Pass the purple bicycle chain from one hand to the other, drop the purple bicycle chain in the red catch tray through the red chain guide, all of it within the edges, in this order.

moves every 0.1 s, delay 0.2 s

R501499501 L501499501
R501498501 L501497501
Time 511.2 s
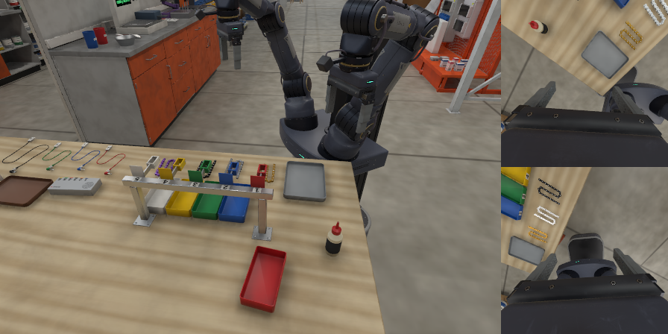C536 R482570496500600500460500592110e519544557 L556582412500600500460500592110e612539465

R500494502e500494500 L500493501e500494500
R500487502e500487501 L500487502e500487500
R501481501e500481501 L501482502e500481500
R501477501e500480499 L501477501e500479500
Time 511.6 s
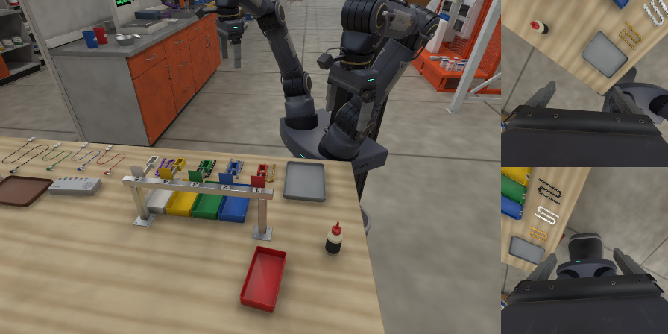C536 R482568496500600500460500592110e519543557 L556580411500600500460500592110e611539465

R500473501e504479495 L500472501e499479499
R500474501e504478496 L500473501e499479499
R501477501e500479500 L501478501e500479500
R501478502e501478500 L501478501e500478500
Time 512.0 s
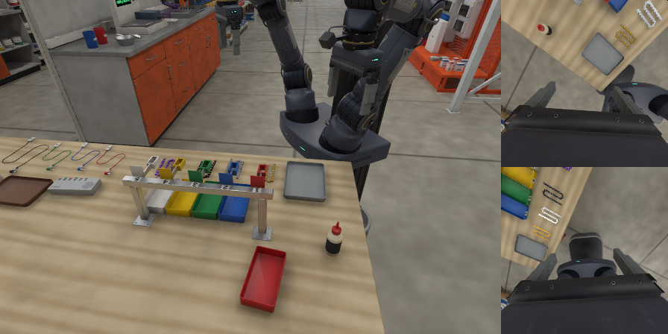C536 R482557496500600500460500592110e519534556 L556570412500600500460500592110e611530464

R501478502e501478500 L501477502e500479500
R501479501e499480501 L501478502e500479500
R500478501e498479501 L500478501e500479500
R500477502e500478500 L500478501e499478500
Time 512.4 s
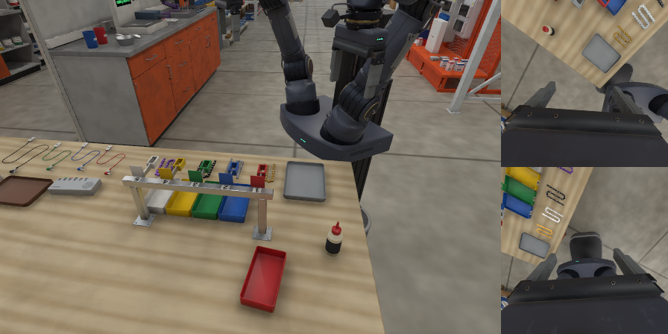C536 R482548496500600500460500592110e520524556 L556560412500600500460500592110e611520464

R501477502e501478500 L501477501e499478500
R501477501e500478500 L501477502e500478500
R500478501e499479501 L501478502e500479500
R500479502e498480501 L500479501e500479500
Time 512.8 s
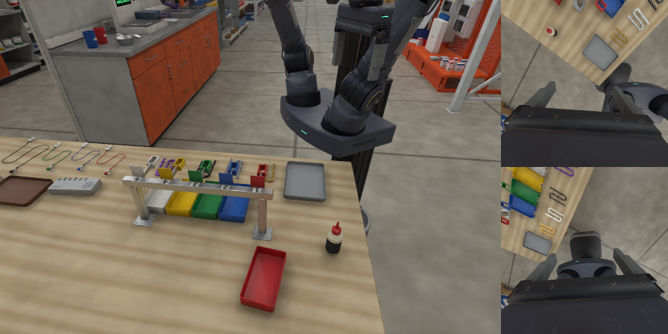C536 R482538496500600500460500592110e520515556 L556550412500600500460500592110e611510464

R501480502e496480503 L500479501e500479500
R501483501e497479504 L501483502e500479501
R501488501e500484503 L501489502e501484501
L501494501e500493500
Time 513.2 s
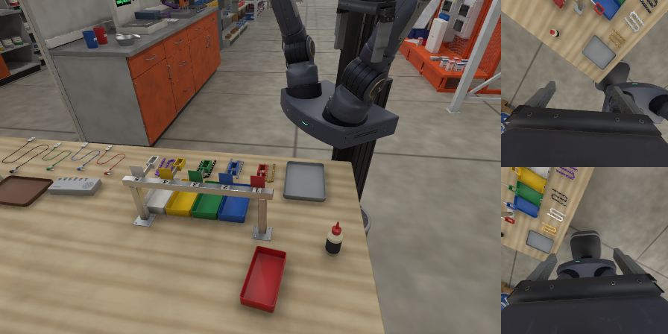C536 R482529496500600500460500592110e519505556 L556541411500600500460500592110e611501464

hold
hold
hold
hold
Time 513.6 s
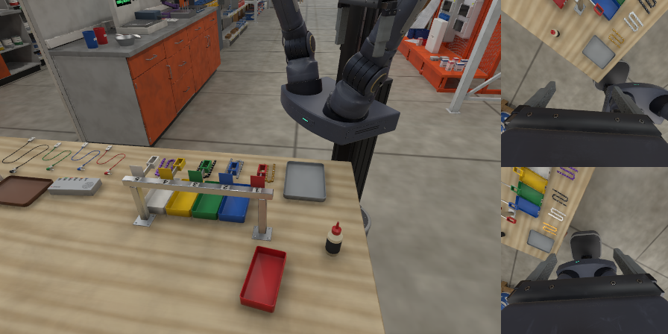C536 R482527496500600500460500592110e519501557 L556540411500600500460500592110e612496465

R497504500499498501487 L498503498499501501488
R493511498499496502475 L493509493499503502476
R485522495498493503500 L486518486498505504500
R479532491497489505462 L480527479497507507467
R474540488496486506500 L476533473497510508500
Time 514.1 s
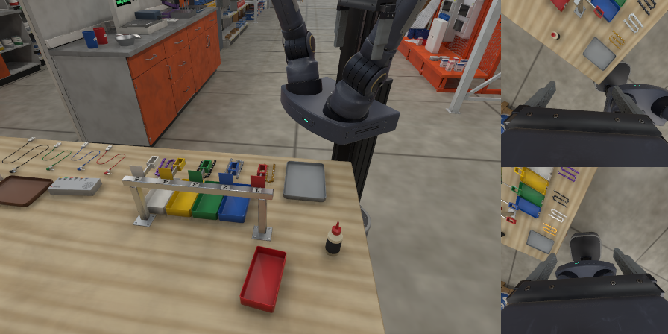C536 R480529495499600499458500591110e518501558 L555541410499600499462500593108e611496464

R471545486496484506471 L473537470497511509484
R470547486495484506500 L472538469498511510500
R470547486494484507487 L471539468498511511487
R469547486494484506500 L471539468497511511500
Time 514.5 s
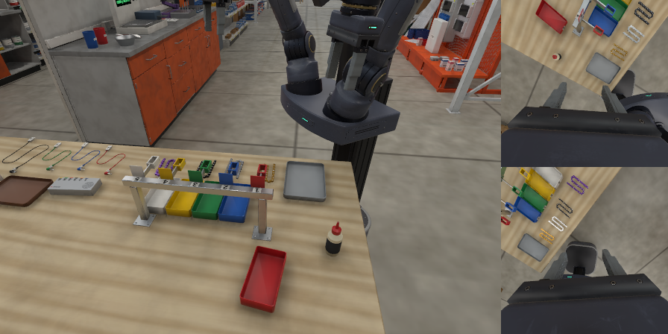C536 R469547490492599494440500580060e514503559 L544556398487599497475500597063e604497459

R470546485494484506487 L472538469498511510488
R469548485493483506500 L471539469499511510500
R470547485493484505487 L472539471499511511494
R471546485493484504500 L474541473499511511500
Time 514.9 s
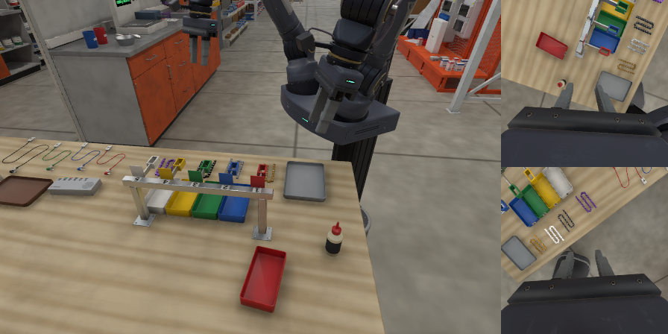C536 R455568483486598483423500563035e507507559 L531574384472596498492499600038e592500447

R471546485492483504500 L476544475500511511500
R471546485492484504500 L477545478500511511500
R470548485492484503500 L478547479500511510500
R471547485491484502500 L480547480501510509500
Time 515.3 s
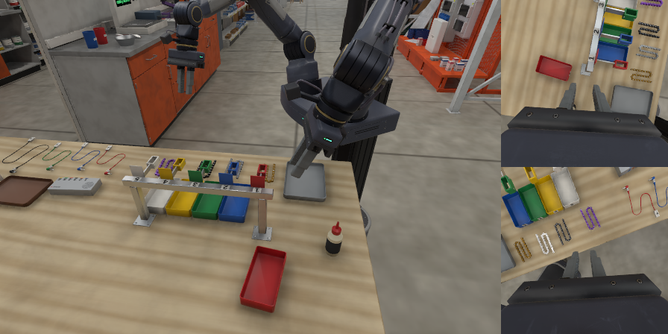C536 R442589475486594469409500542022e495517556 L519592371458591505509499600032e582511432

R471546485491485502500 L483546483502509509500
R473543486493487502500 L487540487501507507500
R474542487495489501500 L490533490500504504500
R477536490496494501500 L494522495
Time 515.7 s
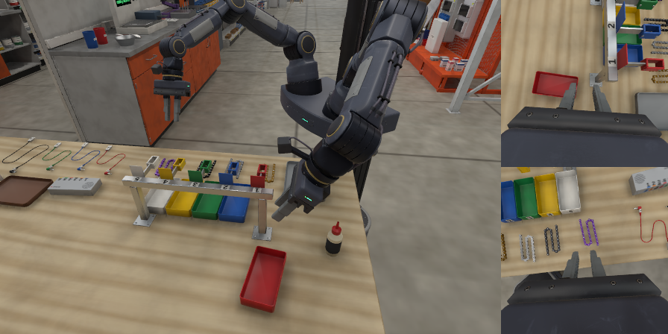C536 R429610468492589456402501519022e481536554 L511613362447584514524499597032e577530416

R481529492497497501500 L498513498500500501500
R487518495 L500504500
R493510497
R497504499
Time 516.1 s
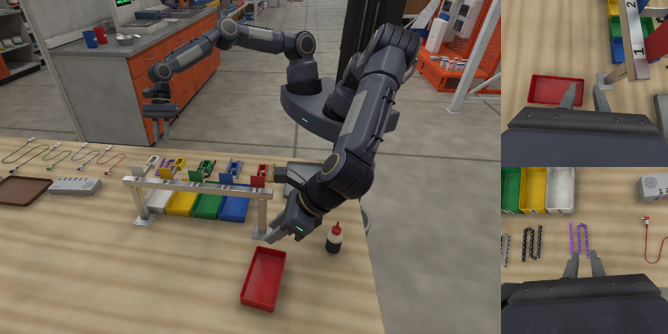C536 R419627463497587450400500507022e475558547 L508625359445582516528500596032e575541410

hold
hold
hold
hold
R502498502 L501498502
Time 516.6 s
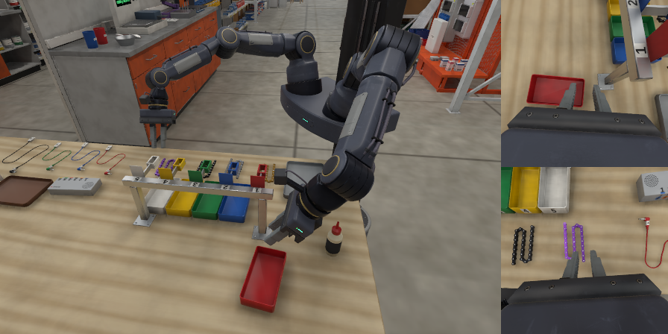C536 R417630462496586450400500507022e475563544 L507625359445582516528500596032e575541410

R502498503
R501498503 L501498502
hold
hold
hold
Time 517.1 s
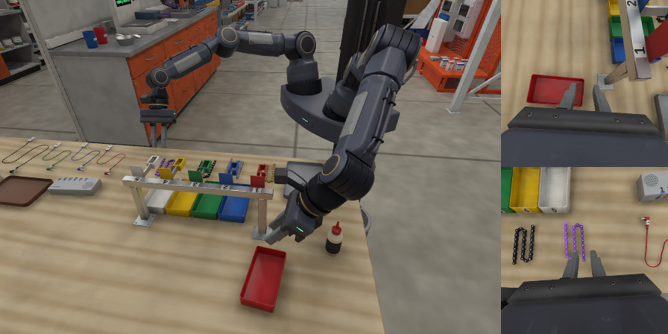C536 R417630462496586450400500507022e475562544 L508625359445582516528500596032e575540410

R502504501 L500503502
R502509501 L500508501
R501516501 L501514501
R500521501 L501518501499501500500
R501521501 L500521501
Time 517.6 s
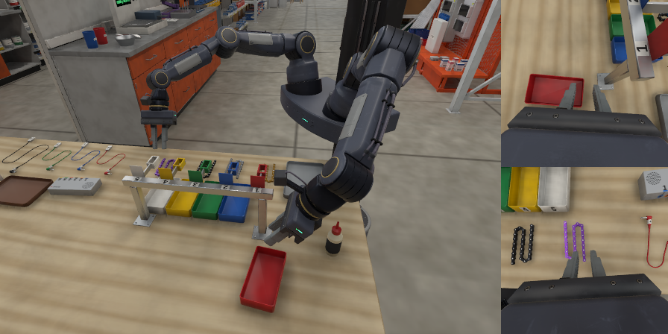C536 R417632462496586450400500507022e475563544 L508627359445582516528500596032e575542410

R501516501 L500520500
R501510501 L501516501500500500500
R501506501500500500478 L501512501
L501507501
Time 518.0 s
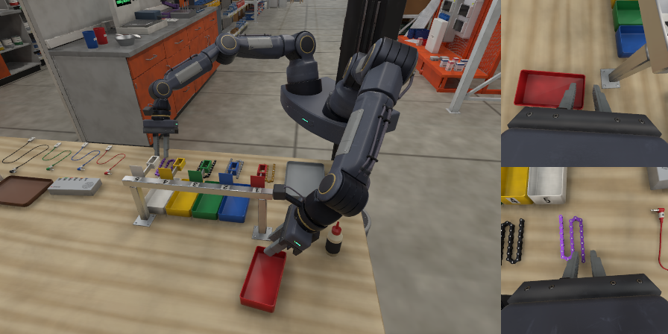C536 R417640462496586450400500507022e475569543 L507636359445582516529500596032e574547408

L501504501
hold
hold
L500499501500500500468
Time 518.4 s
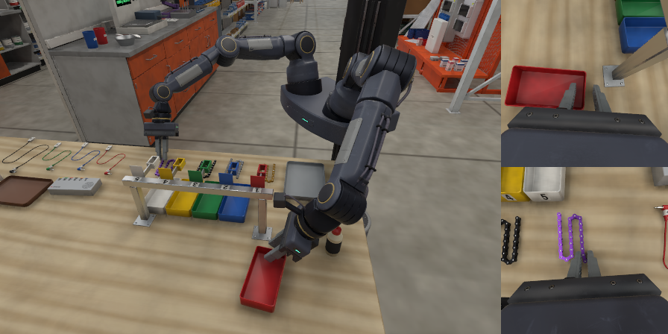C536 R417642462497587450400500507006e475570543 L508640359445582517529500596032e573550407

hold
hold
hold
hold
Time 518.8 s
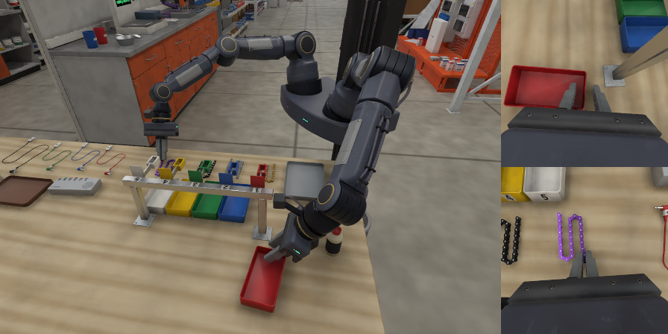C536 R417642462497587450400500507005e475570543 L508640359445582517529500596032e573550407

hold
hold
hold
hold
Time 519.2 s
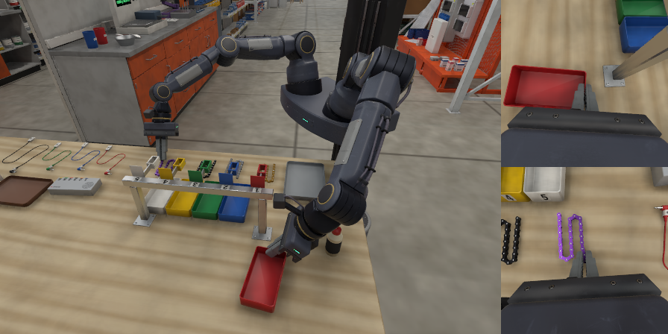C536 R417642462497587450400500507005e475570543 L508640359445582517529500596002e573550407

hold
R501496502500501500500 L501493502
R502492501 L501487502
R505483499499503501500 L502477501
R508474497497506501500 L505470500
R510464494496510501500 L515471499
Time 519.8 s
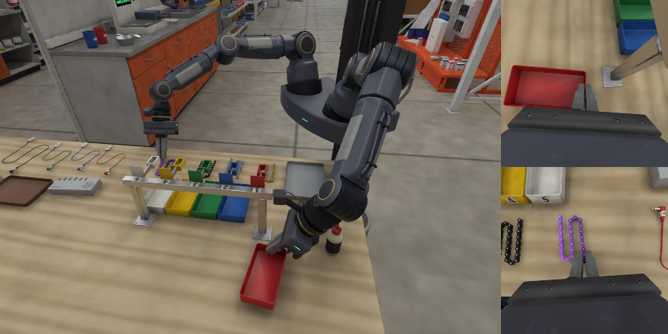C536 R418640461496587450400500509005e475568543 L508637359445582517529500596002e574549407

R512458491495513500500 L524479500
R514455489494514501500 L528489508
R514452489493515502500 L526495518500499500500
R513453489493515502500 L517498533500498500500
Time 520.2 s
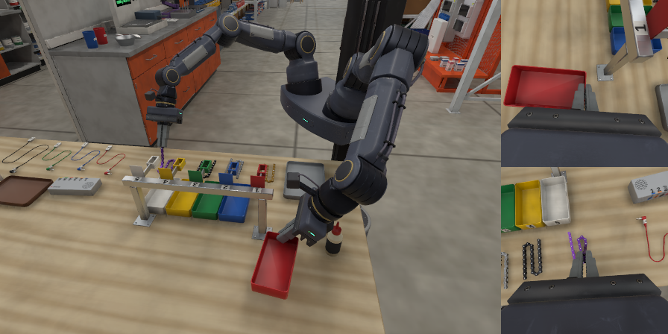C536 R422624458486583446403500525005e476552547 L515627358445582517529500596002e578541409

R511453488494516503500 L509499545500498500500
R508454489494516503500 L504498549500497500500
R506453488494516504500e529471487 L504498550500497500500
R503453488495515504500 L504499551500498500500
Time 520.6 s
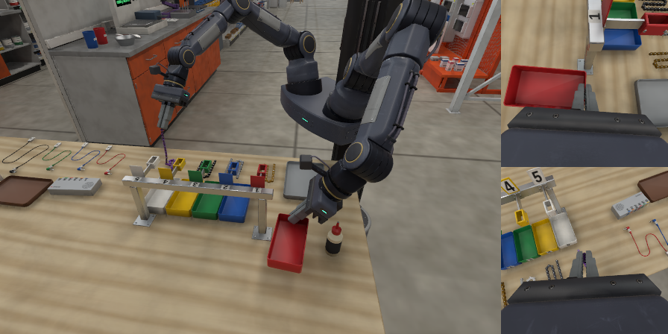C536 R427603452469576443412500548005e486533546 L521626374444582515526500597002e586529415

R501453488495515504500 L504499552500498500500
R500458490496513504500 L504499551500497500500
R500465492497510503500 L504499550500497499500
R500471494498506502500 L504499550500498500500
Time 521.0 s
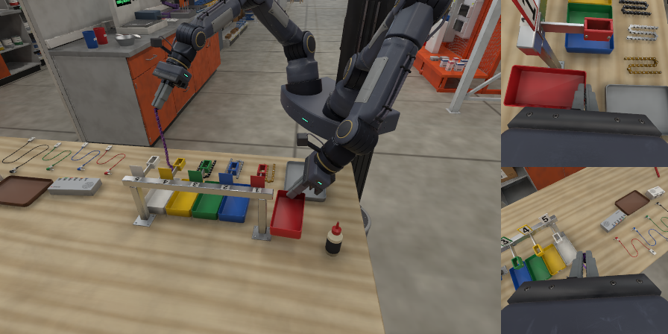C536 R428583446452570446425500566005e499522540 L523626396444582512521501598002e591518423

R500477495 L503498546500498500500
R500479496 L503499535
R501478497 L502499521501499500500
R503477497500499500500 L501499510
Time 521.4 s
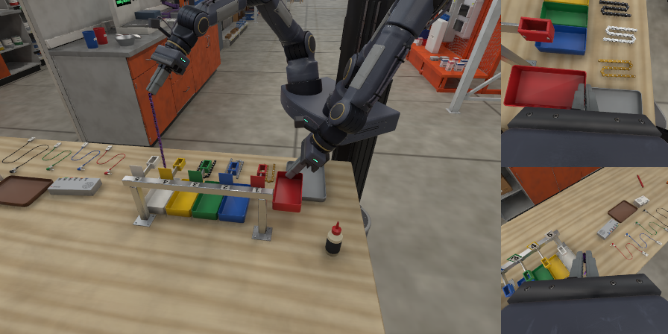C536 R428571443447568449430500572005e505519536 L524626416444582509517501598002e595512430

R505475499500497500500 L501499504
R507477500500495499500
R508480501501494498500
R512484501502491498500
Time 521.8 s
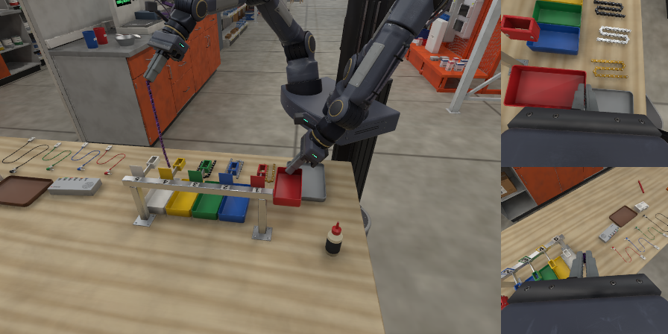C536 R429562442449568447428500570005e505519536 L524626420444582510517500599002e596511431

R516487501503489498500
R519488502503487498500 L501499501499500500500
R522488501503486497500
R523489501504485497500
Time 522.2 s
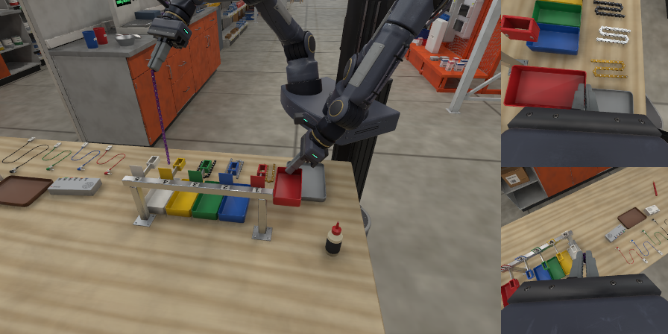C536 R435555442459571443419500558005e504518539 L524626420444582510517500599002e596511431

R525490501505484498500
R525492501505485498500
R525493501504486498500
R524495500504486498500
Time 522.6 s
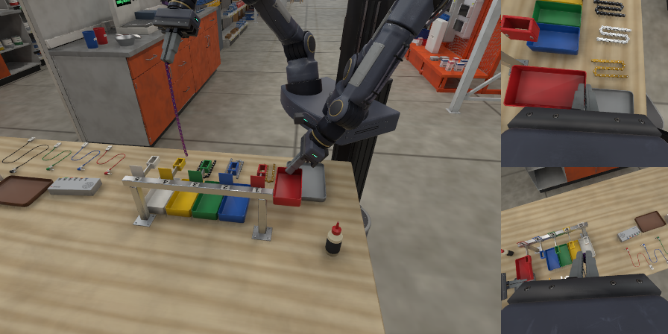C536 R445551442475576441408499538005e503518541 L524626420444582509517500599002e596511431

R521495501504488499500
R517497501503491499500
R513497501502493499500
R509497501501494500500
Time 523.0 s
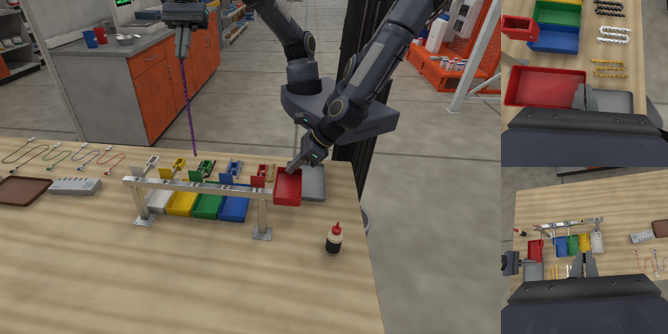C536 R455549441488581442402500520005e503518541 L524626420444582509517500599002e596511431

R507498501501496500500
R504499502
R502499502
R501499502500500500500
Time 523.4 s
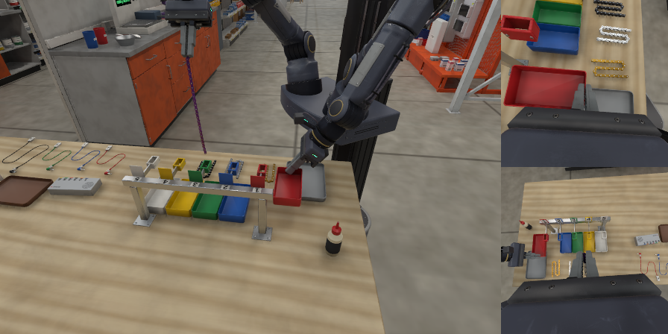C536 R458548441493582443401500512005e503519540 L524626420444582509517500599002e596511431

hold
hold
hold
hold
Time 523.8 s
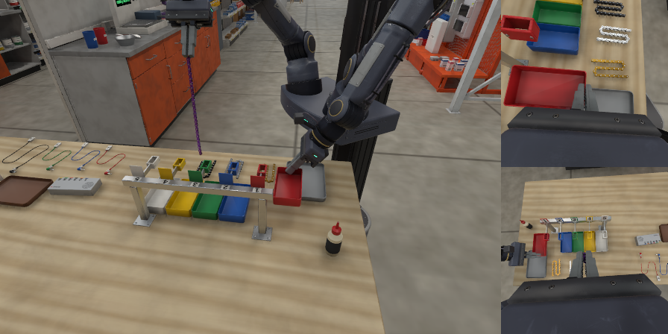C536 R459548441493582443401500512005e503519539 L524626420444582509517500599002e596511431

hold
hold
hold
hold
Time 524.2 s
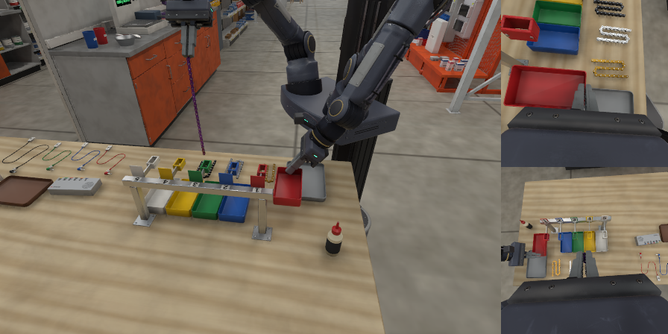C536 R459548441493582443401500512005e503519539 L524626420444582509517500599002e596511431

hold
hold
hold
L494501500
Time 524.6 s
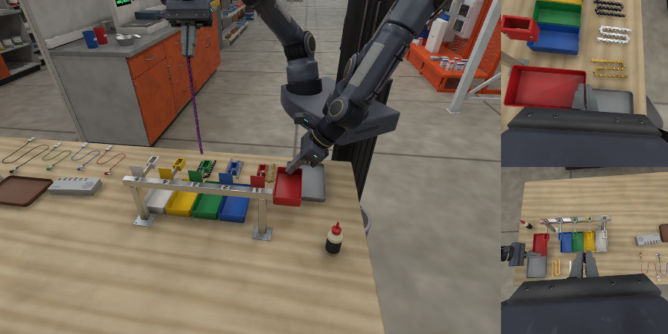C536 R459548441493582443401500512005e503519539 L524626420444582509517500599002e596511431

L487503499
L478506497500500500500
L472509496
L472511496
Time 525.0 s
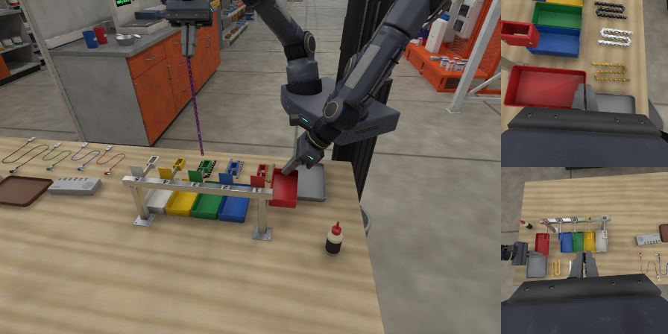C536 R459548441493582443401500512005e503519539 L520628419444582510517500599002e594513429

L476513497
L483514498
L488515499
L493514500
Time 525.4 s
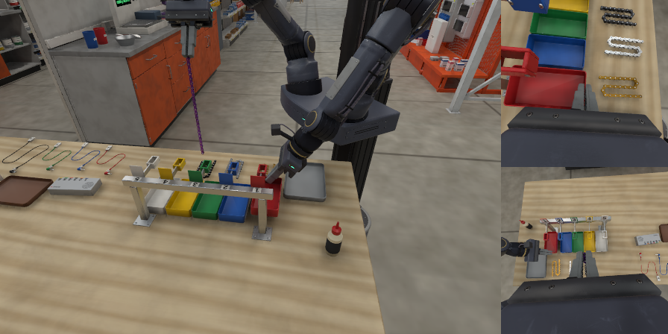C536 R458548441493582443401500512005e503519539 L509633417444582510517500599002e585519423

L498511500
L500507500
L501504501500500500512
hold
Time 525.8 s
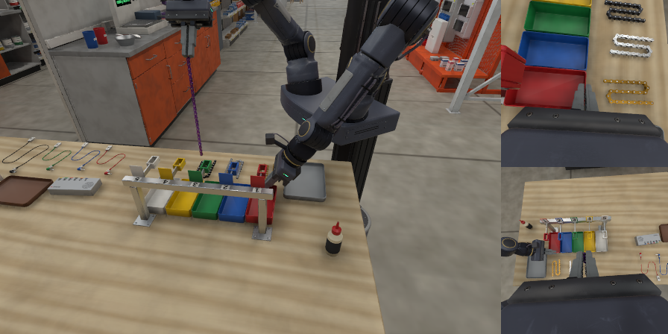C536 R458548441493582443401500512005e503519540 L506639416444582510517500599002e582525418

hold
L500499501
hold
hold
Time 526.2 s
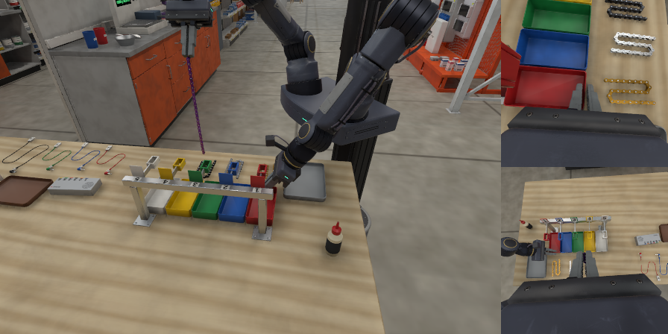C536 R458548441493582443401500512005e503519540 L506640417444582510517500599014e582526417

hold
hold
hold
hold
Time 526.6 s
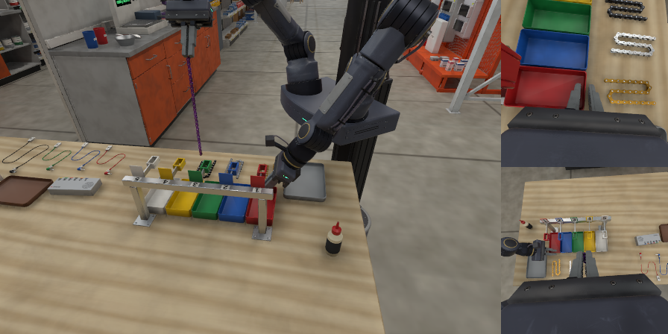C536 R458548441493582443401500512005e503519539 L506640416444582510517500599014e582526417

hold
L501494502
L501486503
L502474507
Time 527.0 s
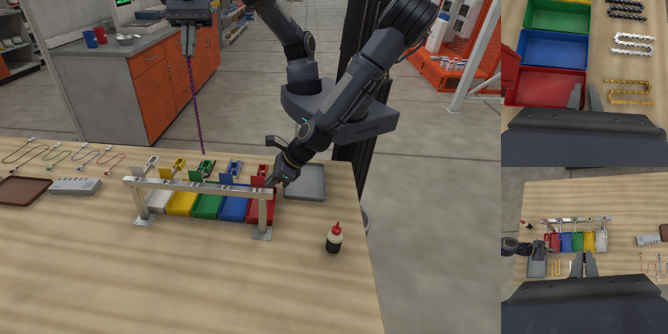C536 R458548441493582443401500512005e503519539 L506640417444582510517500599014e582526417

L503464512e501469528
L502455516500503501500e505465535
L502449517500506503500e512467537
L501446515501510504500
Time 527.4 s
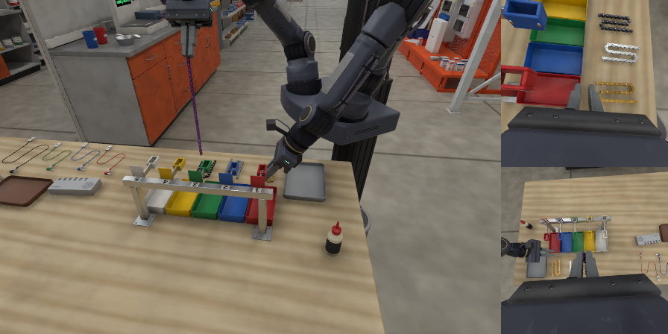C536 R458548441493582443401500512005e503519540 L507627420444582510517500598014e582517425

L498444512502514505507
L488446508502516505500
L477449506502516505513
L468453504503516505500
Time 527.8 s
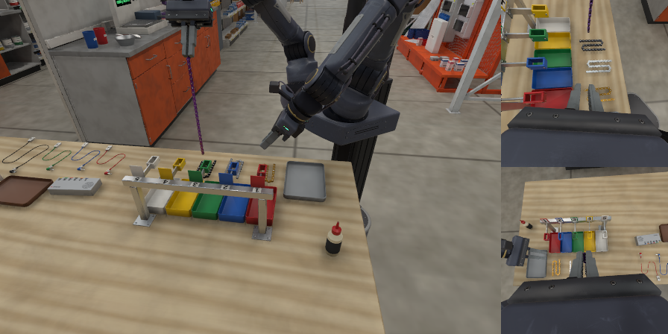C536 R459548441493582443401500512005e503519539 L506603426441578521534500594014e590504441

L462454503503516505507
L459456504504516505500
L459456504504516505500
L460456503504516505500
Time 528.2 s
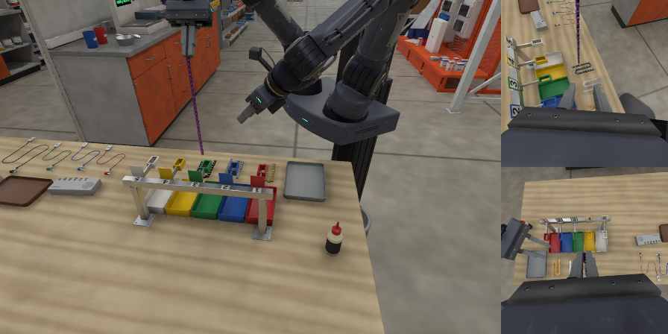C536 R458548441493582443401500512005e503519539 L491583427443573538556500583034e587504441

L461458504504515505500
L464462509503512504500
L469469513502509503500
L478479514502505502500
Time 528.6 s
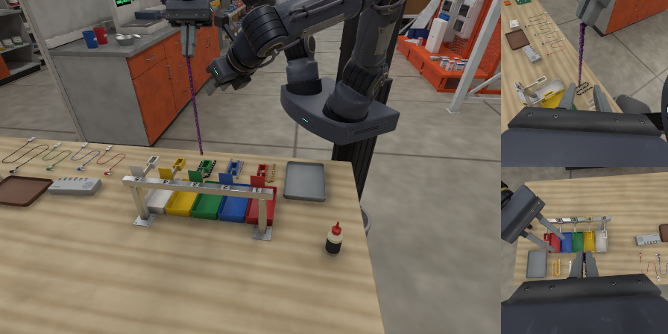C536 R458548441493582443401500512005e503519539 L474564428450566555574500568034e573512434

L488489511501502501500
L495495506
L499498503
hold
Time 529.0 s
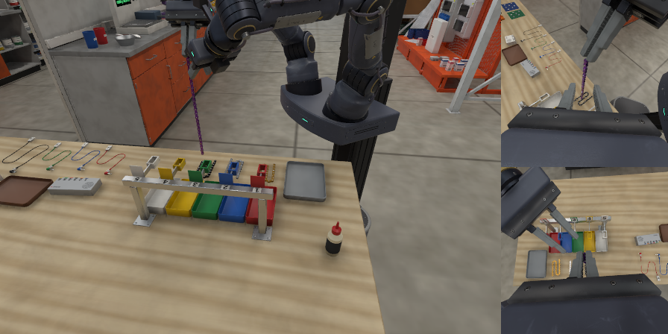C536 R458548441493582443401500512005e503519540 L465556432453564560578500562034e564516433

hold
hold
hold
L501500502
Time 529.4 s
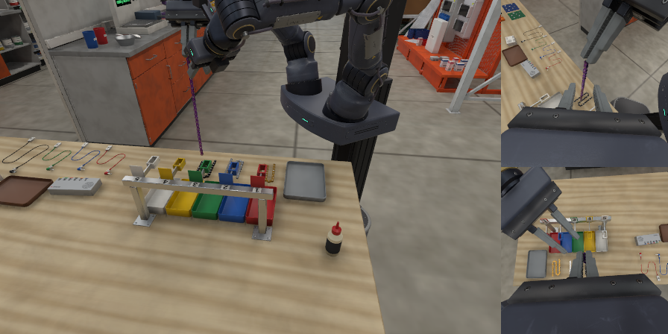C536 R458548441493582443401500512005e503519539 L465556432452564560578500562034e564516433

hold
hold
hold
L498499504
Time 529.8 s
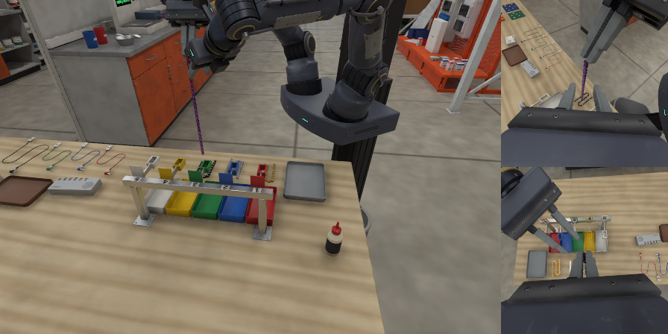C536 R458548441493582443401500512005e503519539 L465556433452564560578500563034e564516433

L495499508500500500494
L492499512
L489499516500500500490
L488499517
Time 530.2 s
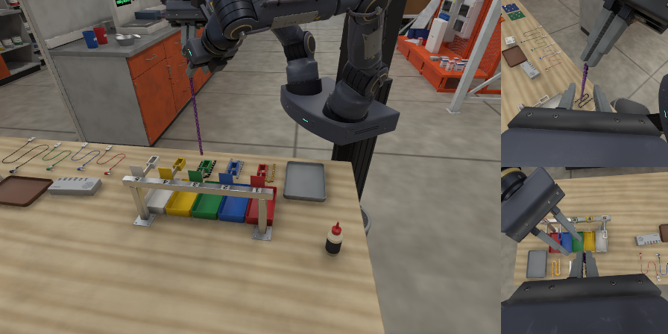C536 R458548441493582443401500512005e503519539 L464556434452564560578500563034e563516433

L488499516
L491499513
L494499509
L498499505
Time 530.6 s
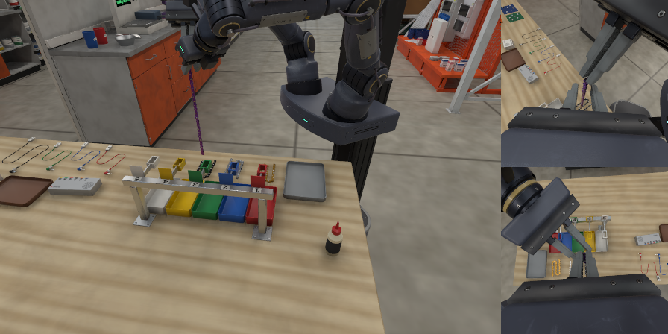C536 R458548441493582443401500512005e503519539 L458556441452564560578500562024e560516435

L500499503500500501497
L501499502500500501497
hold
L501499501500500500477
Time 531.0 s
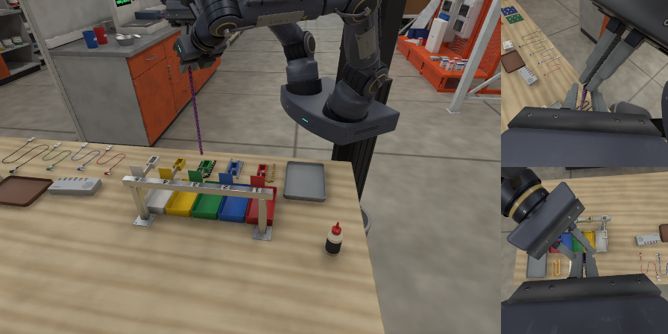C536 R458548441493582443401500512005e503519539 L457556442452564560578500563024e559516435

hold
hold
hold
hold
